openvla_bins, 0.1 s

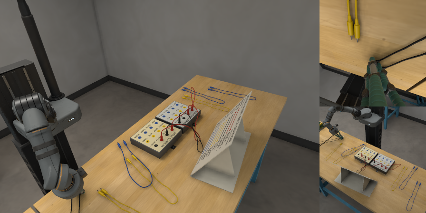R -349 366 944, -8 49 87, 26 85 -46, 14. Base. Camera 832, -5 -83 -56

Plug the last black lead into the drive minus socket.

130 120 125 115 126 127 0 128 128 128
